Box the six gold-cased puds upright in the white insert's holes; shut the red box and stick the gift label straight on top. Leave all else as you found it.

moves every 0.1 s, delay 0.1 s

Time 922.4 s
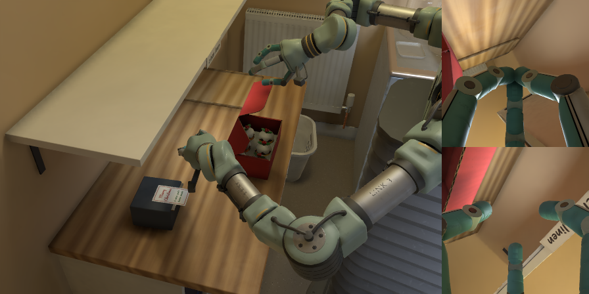C539 R531643515421558521444418515056t500464646i531518646m469518646e600616569 L484674469471550581406500467000t500507646i506495647m493495646e544644365

R557514501502492509500
R549531500501490510500e534541521
R532548499501490509500e536553516
R512563498501491508500e535556511
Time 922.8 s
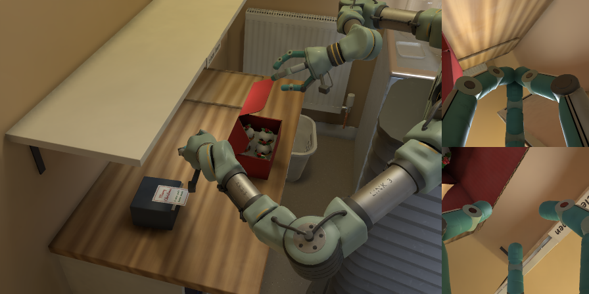C539 R546651515414549514452413508056t500464646i531518646m469518646e610627576 L484674469471550581406500467000t500507646i506495647m493495646e544644365

R497568498502492508500e530549505
R481563498502493507500e517532500
R467552499501495506500e503518495
R451535499501496504500e487503489
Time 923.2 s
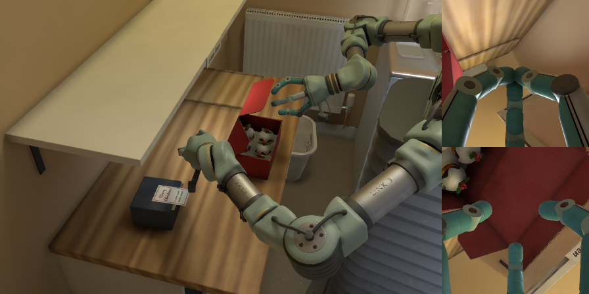C539 R542672514410542508458409503056t500464646i531518646m469518646e617641576 L484674470471550581406500467000t500507646i506495647m493495646e544644365

R442520501e476493485
R444504504e475485487 L501498500
R452495507e478481490
R461491509e483482493
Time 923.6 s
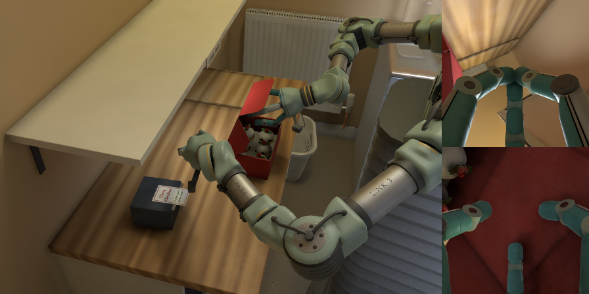C539 R523677515409540506460409502056t500464646i531518646m469518646e610638572 L484674469471550581406500467000t500507646i506495647m493495646e544644365

R466492510e485483494
R469496510e486486493 Lm505501498
R471498510
R477501508
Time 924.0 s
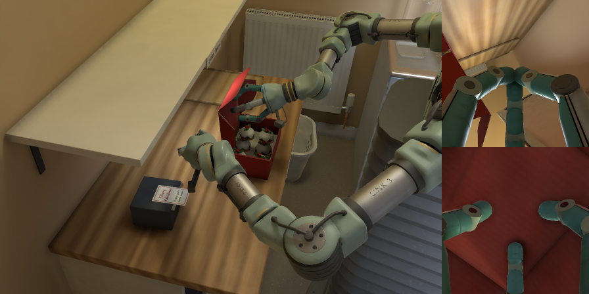C539 R512676518409540506460409502056t500464646i531518646m469518646e605633570 L484674469471550581406500467000t500507646i506495647m493495646e544644365

R487502505
R507501499
R526500493m500500501
R539499489e513512507
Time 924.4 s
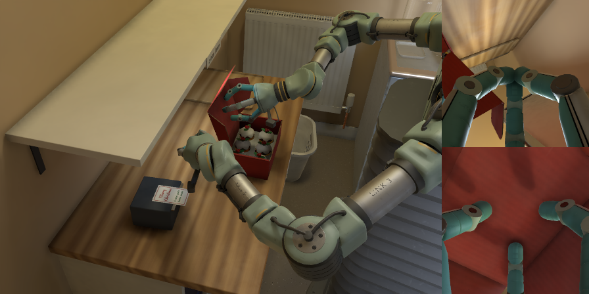C539 R511677518409541506459409502056t500464646i531518646m469518646e606634570 L484674469471550581406500467000t500507646i506495647m493495646e544644365

R544499488e514513507
R545498487e513512506
R544498488e513513505
R538499489e511512504
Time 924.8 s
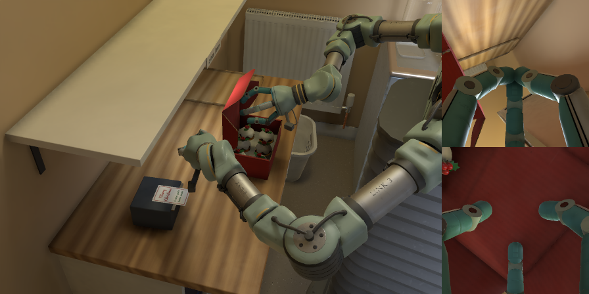C539 R525677514409541506460409502056t500464646i531518646m469518647e610638572 L484674469471550581406500467000t500507646i506495647m493495646e544644365

R530499492
R519499495
hold
hold
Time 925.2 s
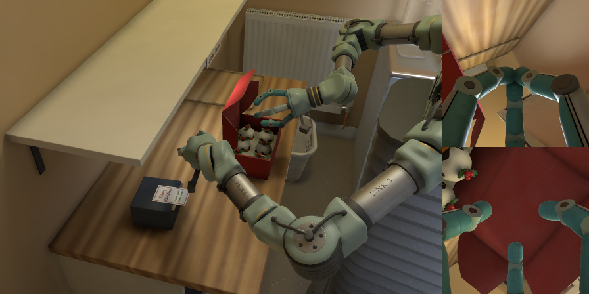C539 R533677512409540506460409502056t500464646i531518646m469518647e613641573 L484674469471550581406500467000t500507646i506495647m493495646e544644365

Li496503497m504501498
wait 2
R502499500497502498500t500502500i498499500m504498499 L507499500500501501500
R503500500495505495500t500505499i494496499m508495498 L513500499499502501500
R504500499491508491500t500501500i499499500m503498499 L522502497499504502500
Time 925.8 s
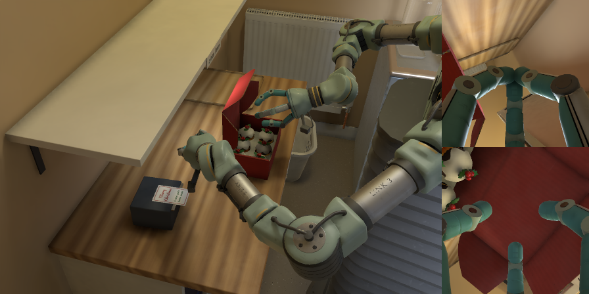C539 R533677512409542506459409504053t500465646i530518646m471517647e613642572 L485674469472550582405499467000t500507646i506495647m493495646e544644365

R506501498488510488500m498501500 L529503496499506503500
R506501498486512487500e491498494 L533504495498507503500
R506502498485513486500e490496494 L535504495498507503500
R506501498485513486500 L535504495498507503500
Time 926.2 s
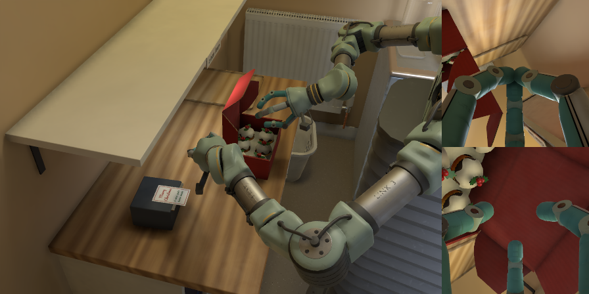C539 R534678512416554510449417520051t500466646i529517646m471517646e610642570 L493676468475551582404496473000t500507646i506495647m493495646e547644360

R506502499485513485500 L535505496498508504500
R506502499485512485500 L535504496499508504500
R506502499485512485500 L535504496499508504500
R505501498485513485500 L535504495498507503500
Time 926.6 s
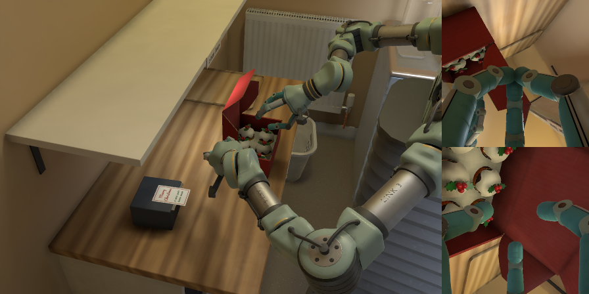C539 R536680511428569511440431541052t500466646i529517646m471517646e607640569 L504678467480552583402492482000t500507646i506495647m493495646e550643355

R505501499485513486500 L535504496498507503500
R505502499485513486500 L535504497498507503500
R505502499485513486500 L535506500498507503500
R506502499485513485500 L532507507499507503500
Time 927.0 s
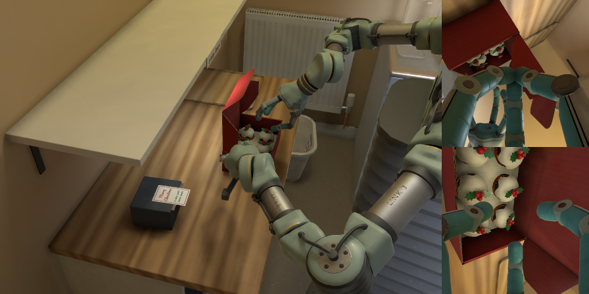C539 R538681511442581508438450560052t500466646i529517646m471517646e605638568 L515680465485553584401488489000t500507646i506495647m493495646e553642352

R506502499484512485500 L529509514499505503500
R506502499484512485500 L523510522
R505502500485513486500 L518510527500502501500m504501499
R505502500485513486500 L514510530
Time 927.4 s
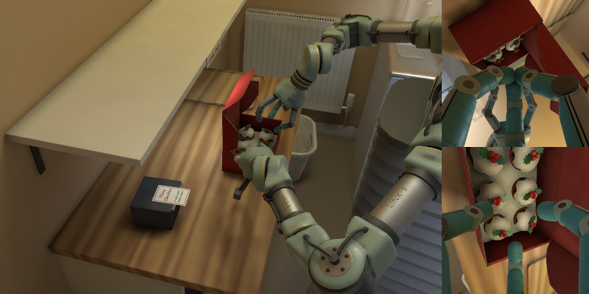C539 R539682510457590500441472576052t500466646i529517646m471517646e604635568 L524683470487553584401485495000t500507646i506495647m493495646e553647355

R505503499485513486500 L512510531
R505503499485512485500 L511511531
R504504500485512485500 L511511530i495503498
R497506502485513485500 L509512524
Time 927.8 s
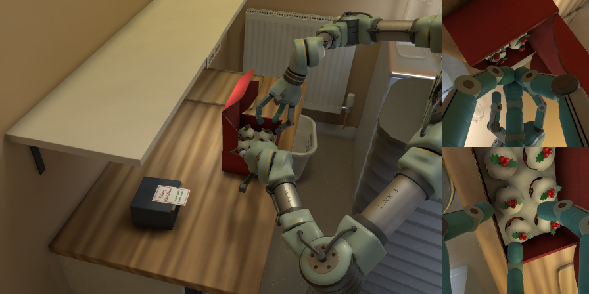C539 R541684509472595489450495586052t500466646i529517646m471517646e604634568 L527687480488553584401485496000t500507646i506495647m493495647e552655363

R490511505485512486500 L507513517
R486521506487511488500 L504514510i495503497
R486529506490508491500 L503513506
R491530503494505495500 L502511503m505501498
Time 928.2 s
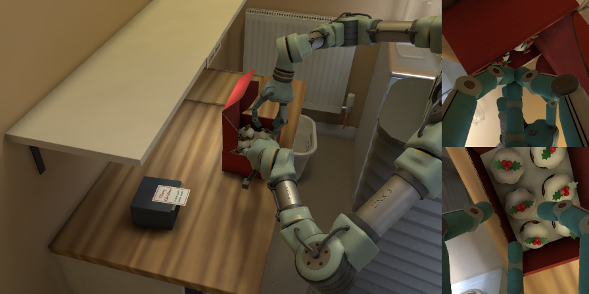C539 R538689510485596477463516591052t500466646i529517646m471517646e603637566 L529692485488553584401485496000t500507646i506495647m493495647e553660367

R496525502 L502508502
R500516501
L502502500499500500500
R501502500500500500500 Lm504501498
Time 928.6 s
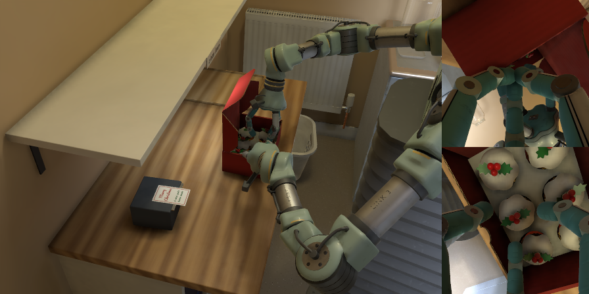C539 R536697511487596474466521592052t500466646i529517646m471517646e604641564 L529694486488553584401485496000t500507646i505495646m493495647e553661368

Li497503498
hold
hold
Li497502498
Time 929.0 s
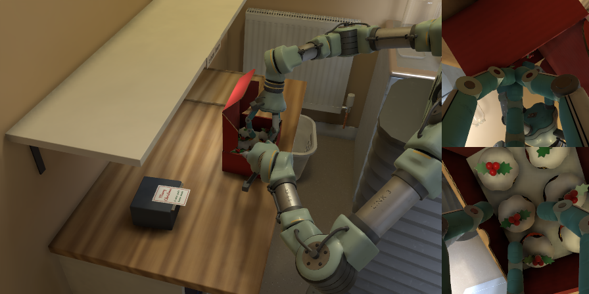C539 R536697511487596474466521592052t500466646i529517646m471517646e603642564 L529694486488553584401485496000t500507646i504495646m492495647e553661368

hold
R501498501 Lt500497498
Li498502498m504501498
Lt500498499
R502499501
R502499501 Lt500498499
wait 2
R501509501 Lm503500498
R501518501
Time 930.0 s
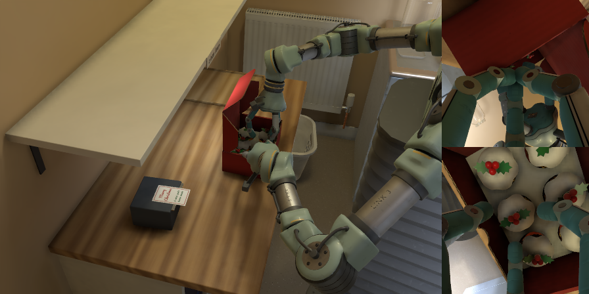C539 R536697511487596474466521592052t500466646i529517646m471517646e603642564 L529694486488553584401485496000t500507646i504496646m492495646e553661368

R501524500
R502522500
R502517500
R502512500 Lt500502500i502500501m499498501
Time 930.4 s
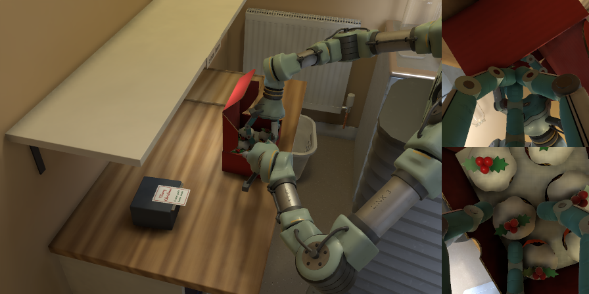C539 R536705511487596474466521592052t500466646i529517646m471517646e604646562 L529694486488553584401485496000t500507646i504495645m492495646e553661368

R501507500
hold
Lt500501500
Rm500502501
Rm500503501 Lt500502500i504498502m499499500
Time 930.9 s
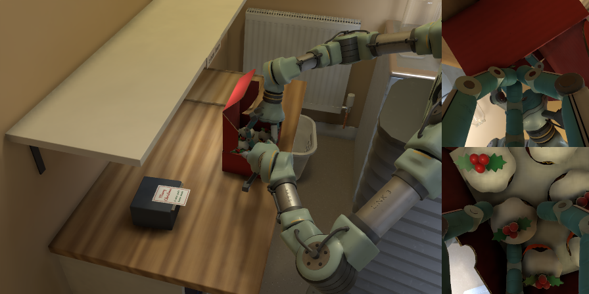C539 R536707511488596474466521592052t500466646i529517646m470515646e604647562 L529694486488553584401485496004t500511646i504496645m489493647e553661368

Lt500502499i501500500m501500498
Rt500504501i497498501m504500501 Lt500499498i498501498m505502496
Rt500504500 Lt500497498
Rt500505500i496498500m504499500
Rt500501500i495497500m500501501 Lt500497499
Ri498499500m501501500 Lt500500501i502499501m501499500
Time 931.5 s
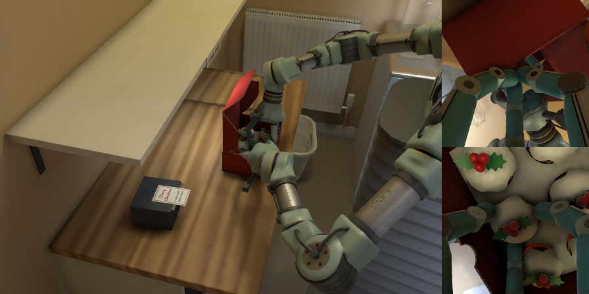C539 R536707511488596474466520592046t500469647i527515647m473514646e604647562 L529694486488554584401485496001t500510644i503497644m491493645e553661368

Rt500505499i495497498m506498499
Rt500507498i493496497m508497498
Lt500497498i499501499m504502497
R502500501
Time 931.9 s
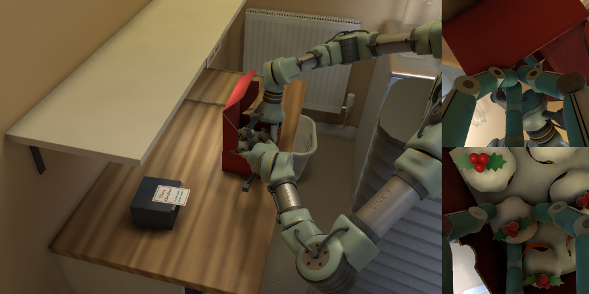C539 R536707511488596474466520592044t500470647i525515647m473514646e605647562 L529694486488554584401485496002t500510645i503496644m491493645e553661368

Li498501499m504502498
R502500503 Lt500499500i501499501m501500500
R502500503
hold
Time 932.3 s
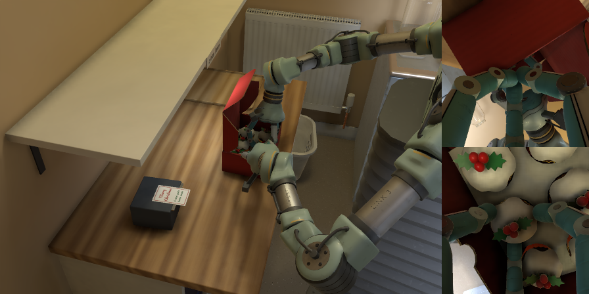C539 R536707512487596474466521592043t500470647i525514646m474513646e605647562 L529695486488554584401485496002t500509645i503496644m490493646e553661368

R502499503 Lt500499500
Lt500498499i500501499m504501498
Lt500497499i498501499m505502498
hold
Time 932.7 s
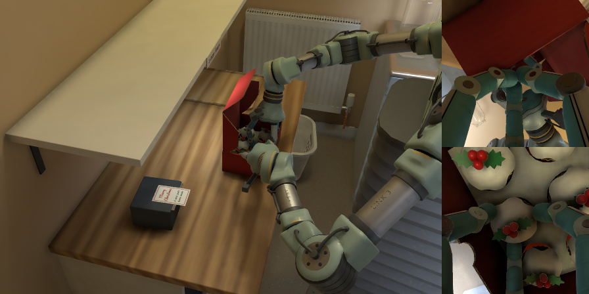C539 R536707512487596474466521592043t500470647i525514646m474513646e605647562 L529695486488554584401485496001t500509645i503496644m491493645e553661368

Lt500499500i501500501m502500500
hold
hold
hold
hold
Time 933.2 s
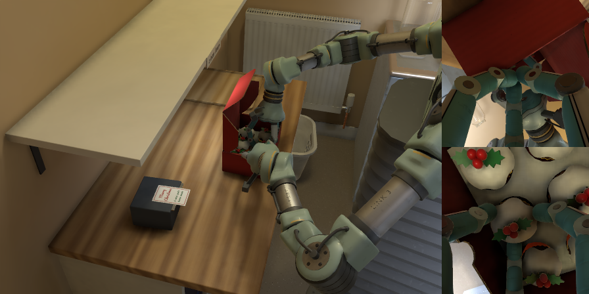C539 R536707512487596474466521592042t500470647i525514646m475513646e605647562 L529694486488554584401485496002t500509646i503496644m490492646e553661368

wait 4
Li500500501
hold
hold
hold
Lm503501498
hold
R502497501
hold
R502497502
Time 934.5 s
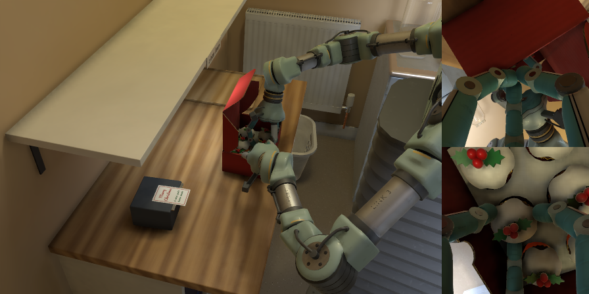C539 R536707512487596474466521592042t500471646i525514646m475513646e605647563 L529695486488554584401485496002t500509646i503496645m490492646e553661368

Rm505497498
R501498501
hold
hold
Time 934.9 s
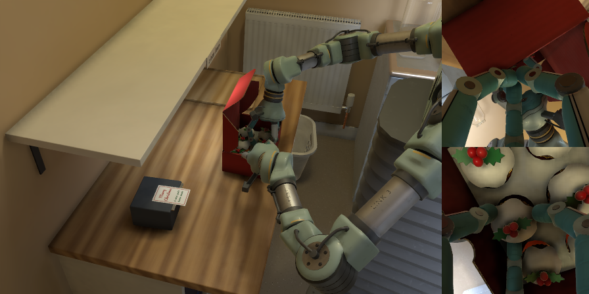C539 R536707512487596474466521592041t500471646i524514646m475513646e605647563 L529695486488554584401485496002t500509646i503496645m490492646e553661368

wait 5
Lm504501499
hold
hold
R501499499i496498499m504497499
R501499498t500502499i498499499m502499499
Rt500499500i501500500m500501500
